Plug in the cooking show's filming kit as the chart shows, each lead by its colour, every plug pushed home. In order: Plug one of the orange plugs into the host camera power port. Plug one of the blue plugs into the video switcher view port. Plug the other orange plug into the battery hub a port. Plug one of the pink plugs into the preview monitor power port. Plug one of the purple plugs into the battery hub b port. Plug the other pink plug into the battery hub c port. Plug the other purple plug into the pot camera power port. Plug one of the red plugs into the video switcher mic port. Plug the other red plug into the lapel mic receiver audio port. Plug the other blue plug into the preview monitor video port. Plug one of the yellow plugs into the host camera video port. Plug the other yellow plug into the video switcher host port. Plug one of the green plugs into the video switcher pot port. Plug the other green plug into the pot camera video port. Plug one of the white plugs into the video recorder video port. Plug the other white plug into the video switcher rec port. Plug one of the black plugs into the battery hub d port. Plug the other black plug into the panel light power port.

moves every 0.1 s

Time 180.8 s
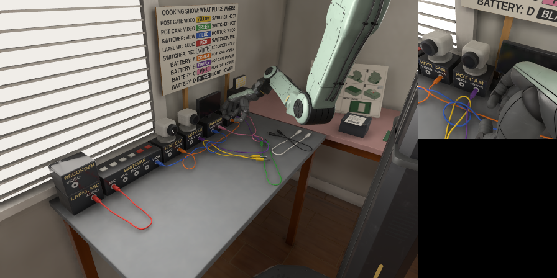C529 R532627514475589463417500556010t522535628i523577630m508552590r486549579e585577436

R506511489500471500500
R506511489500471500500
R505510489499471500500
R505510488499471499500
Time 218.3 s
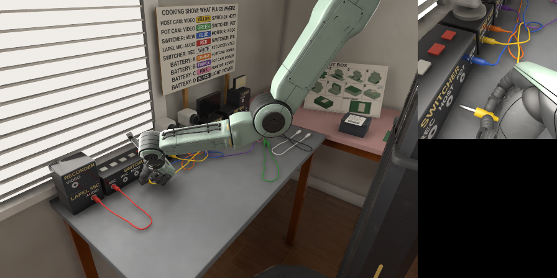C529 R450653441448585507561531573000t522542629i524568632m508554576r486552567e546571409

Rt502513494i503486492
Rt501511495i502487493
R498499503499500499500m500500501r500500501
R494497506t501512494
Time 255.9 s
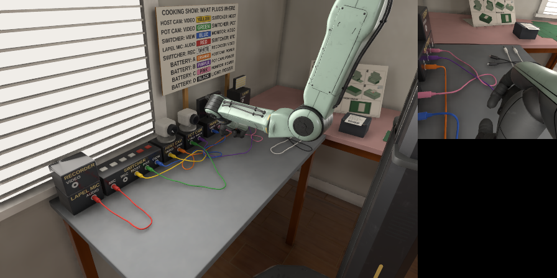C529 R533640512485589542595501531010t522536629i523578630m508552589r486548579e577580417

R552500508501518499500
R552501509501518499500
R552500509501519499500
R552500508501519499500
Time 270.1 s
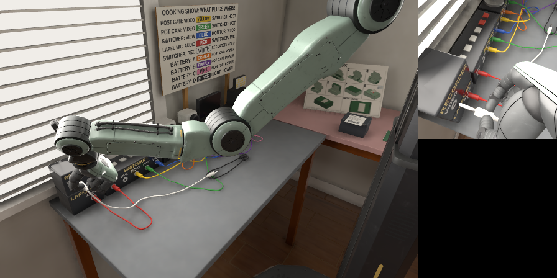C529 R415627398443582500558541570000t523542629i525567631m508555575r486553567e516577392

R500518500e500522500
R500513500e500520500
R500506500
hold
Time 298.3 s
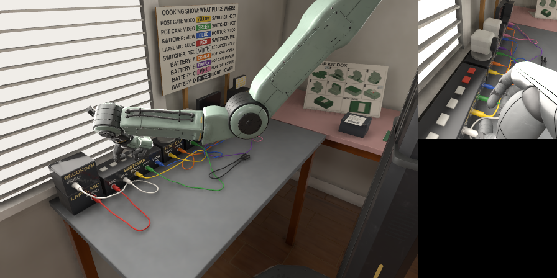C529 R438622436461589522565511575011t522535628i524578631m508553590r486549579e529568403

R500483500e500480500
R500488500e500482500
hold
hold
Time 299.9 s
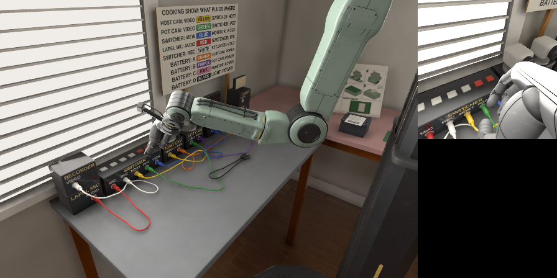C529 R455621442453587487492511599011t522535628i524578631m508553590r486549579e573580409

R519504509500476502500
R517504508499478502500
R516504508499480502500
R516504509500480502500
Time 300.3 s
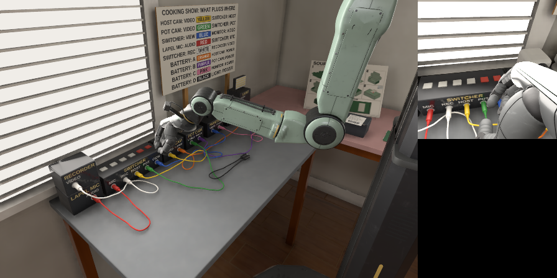C529 R463623445458586470458511590011t522535628i524578631m508553590r486549579e584581409

R515504509500480502500
R515504508499481502500
R516505508499481502500
R516505508499480502500
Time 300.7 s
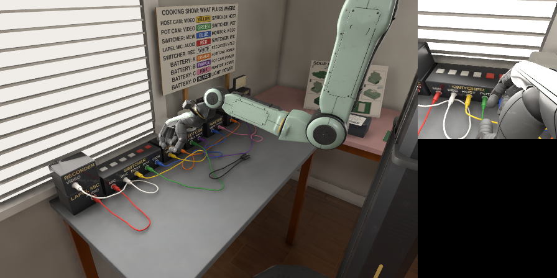C529 R470625449467584457432510573011t522535628i524578631m508553590r486549579e586581409

R515505509498479503500
R516505509498478503500
R517505509498477503500
R518505510497475504500
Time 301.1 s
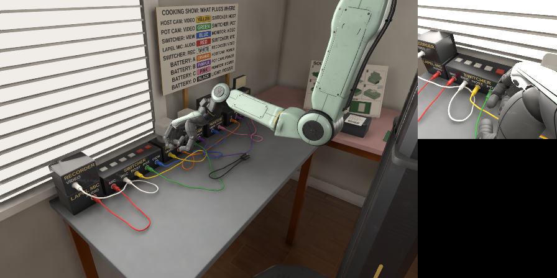C529 R478627452479581446412508546011t522535628i524578631m508553590r486549579e582581414

R518505511497473504500
R518505511497472504500
R518506511497471503500
R518506511497471502500
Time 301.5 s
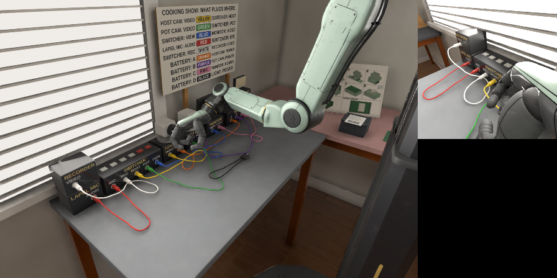C529 R487629456499578437400502505011t522535628i524578631m508553590r486549579e572578428

R518505510498471502500
R518506509499471501500
R518506509500471499500
R517506508502471498500
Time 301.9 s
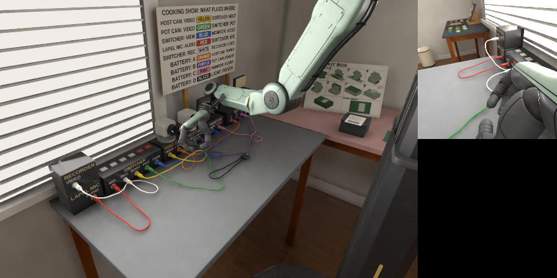C529 R496632461523577440407499462011t522535628i524578631m508553590r486549579e560570444

R516506508503471498500
R515506507504471497500
R514506507506471496500
R513507506507471495500
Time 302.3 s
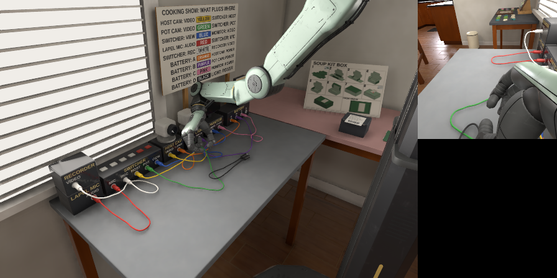C529 R504635465547579460432503427011t522535628i524578631m508553590r486549579e548561453

R512507506508472494500
R511507505509472494500
R511507504509472493500
R511507504510473492500
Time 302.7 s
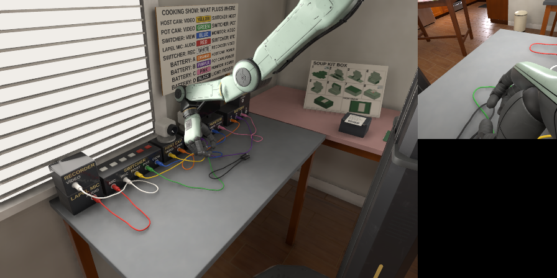C529 R511638469564577493469517406011t522535628i524578631m508553590r486549579e538556452

R510507505510473492500
R511507504510473492500
R511506504510473491500
R513506504509473490500
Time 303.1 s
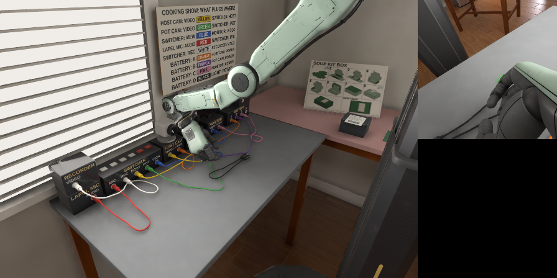C529 R516641473568567529510531405011t522535628i524578631m508553590r486549579e534558443

R515505504508473490500
R518504505504474488500
R522504506499476486500
R524503508492479485500
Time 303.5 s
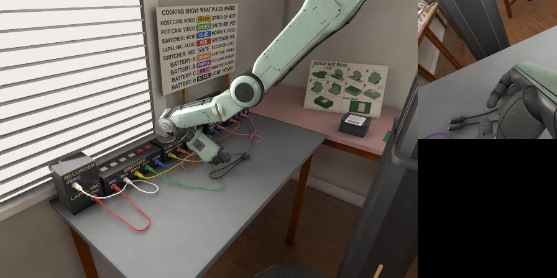C529 R524642476561555557550529418011t522535628i524578631m508553590r486549579e536562435

R526502510486483485500
R524502511483488488500
R521503511483492492500
R514504509487495497500
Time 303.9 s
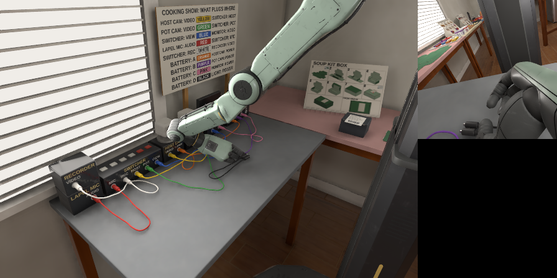C529 R535644481560559554568498427011t522535628i524578631m508553590r486549579e535560438

R508504506492497500500
R504503503496499500500
R501501501
hold
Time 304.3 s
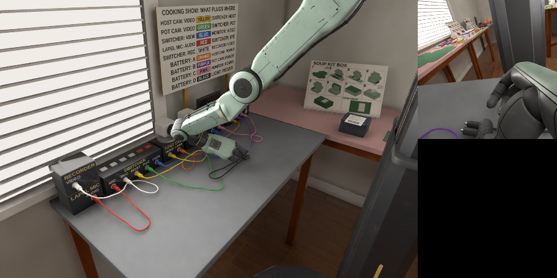C529 R537646482559563550570492429011t522535628i524578631m508553590r486549579e535560439

hold
R500500504501500502500t500498500i499502499
R501501509503501505500t501494500i499505499
R501502513504502508500t500491500i498508499
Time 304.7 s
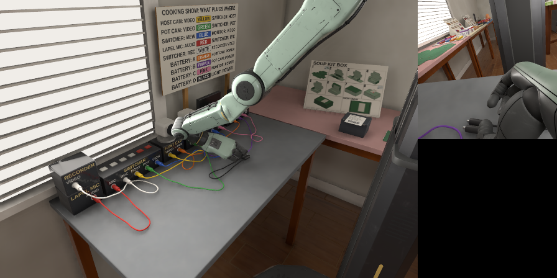C529 R537646484557564551569496428014t522533628i523580630m508553590r486549579e538562439

R501502515503501511500t500489500i499510500
R501500515502501513500t498489506i498511506
R502499514500502514500t496489512i498509510
R503498513499501515500t497490516i498511516
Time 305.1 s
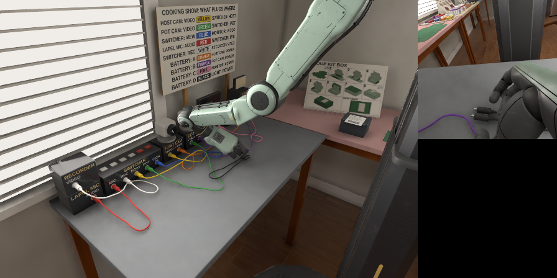C529 R537646491545573551566511426034t520520634i521593636m508553590r486549579e550569436

R503497512498501514500t499491514i499507513
R503498510497501511500t502495508
R502500509497500508500i500503503
R501501508498500506500t501500500
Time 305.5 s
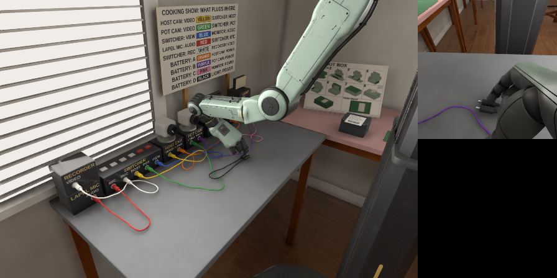C529 R537646496532582547562519424047t520511648i520601649m508553590r486549579e558572435

R501502505499500504500t499498501
R502504503499500502500t500498500
R501507502t499498500
R500506502500500501500
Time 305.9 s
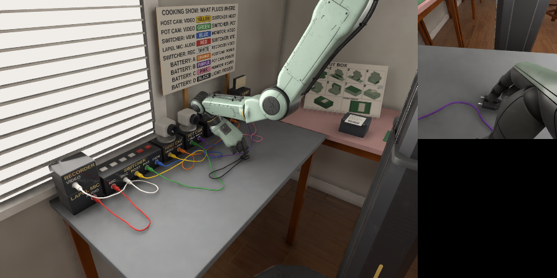C529 R538648497529584546561520424050t520509649i520603650m508553590r486549579e558572436

R501504502
R503502503
R505501504
R505502505
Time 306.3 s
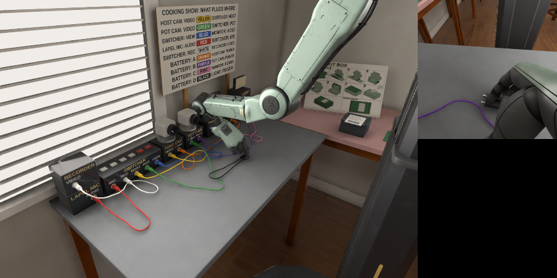C529 R539649499528585546561521424050t519509648i520603650m508553590r486549579e559572436

R505503505
R505504504
R505505504
R504504504
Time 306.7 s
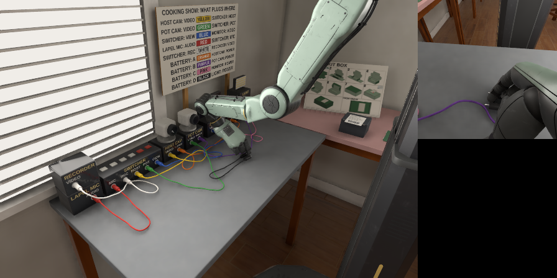C529 R541651501528585545561521424050t519509648i520603650m508553590r486549579e559572437

R503502503
R504501500
R506501495
R507501493
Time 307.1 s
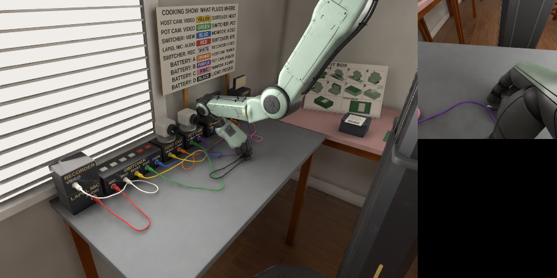C529 R543652501528585545561521424049t519509648i520602650m508553590r486549579e560573437

R508501492
R508501492i499502500
R507501492
R507501492
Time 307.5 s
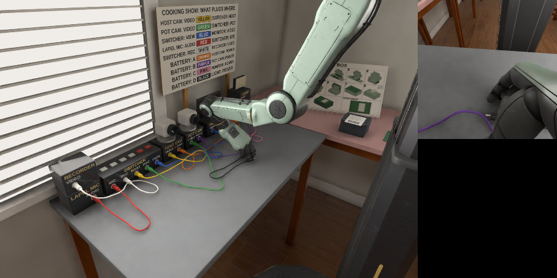C529 R546652497528585545561521424049t519509648i520601650m508553590r486549579e564575433

R507501492i499503500
R505498494
R502493498i499504500
R500492500i500501500
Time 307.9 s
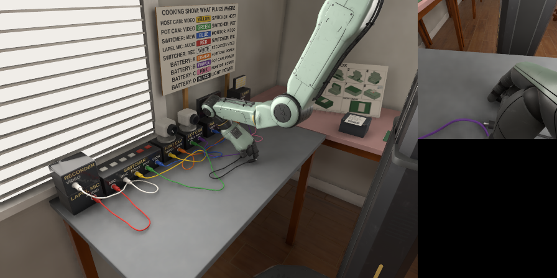C529 R548650495528585546561521424050t519509648i519604650m508553590r486549579e567576430

Ri501499500
hold
hold
R499500500t500501500
R497500498500500497500t501504497i500496497
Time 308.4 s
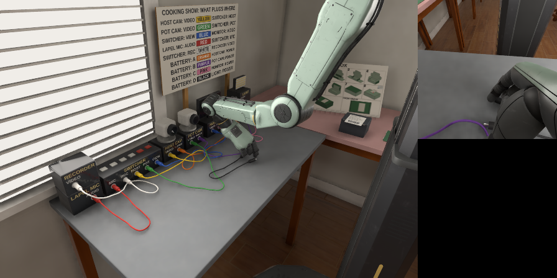C529 R548649495528584546561521424050t519509648i520603650m508553590r486549579e567576430

R493500496501500493500t501508490i500493491
R489500494502500490500t502511483i501491486
R486500491502500488500t501509484i502491484
R485499489501499486500t501508489i502491489
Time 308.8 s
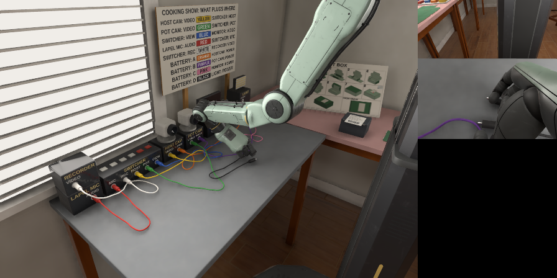C529 R544649493540578548564514424032t521521633i521592635m508553590r486549579e559573433

R484498488501498486500t501509496i502491495
R483498486500497487500t501510499i502490499
R482496484499496489500i501495500
R486497486498496492500t500504500i500495500
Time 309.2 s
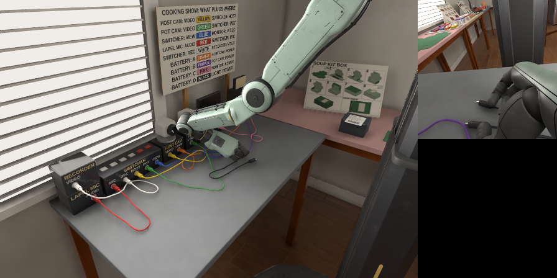C529 R537647486553568551569501428016t522532629i523581630m508553590r486549579e543566437

R492500490496497496500t500499500i500496500
R497501494t500499500
Rt500501500
hold
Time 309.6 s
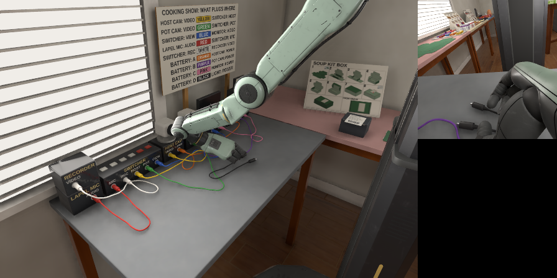C529 R535647483554568550571496430014t522532629i523577631m508553590r486549579e539563437

R500500501499500500500t500503499i500497499m500500499
Rt500501500i500499500m501500500
Rt500502499i500498499
R502501502499501502500t500501500i500501500m500500501
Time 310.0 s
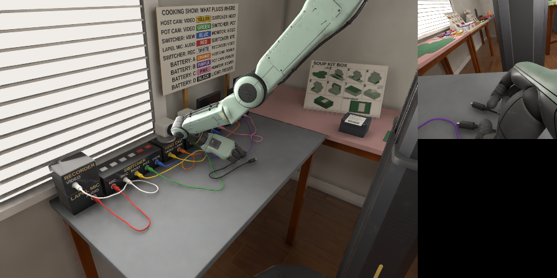C529 R535648484554568550571495430010t522535629i524576630m508552589r486549579e539563438

R504502505498501504500
R507504508497502507500
R509505511495504509500
R510507512494504511500
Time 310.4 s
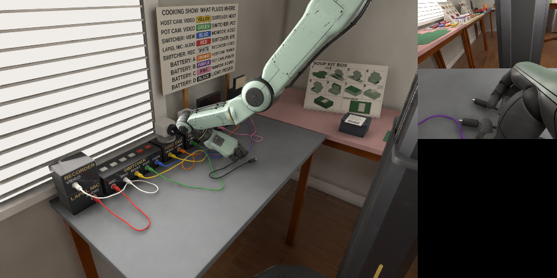C529 R538649487548576544568498427010t522535628i524577630m508552590r486549579e546567438

R509508513494504512500
R509510510495503511500
R508511508496502509500
R506511505498501507500
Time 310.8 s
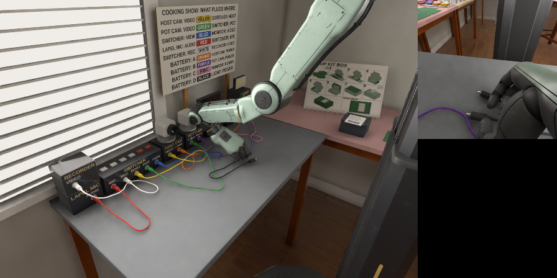C529 R541654491537586534565503424010t522535628i524577630m508552590r486549579e553569440

R504510504499501504500
R502510502500500502500
R502508502
R501505501500500501500
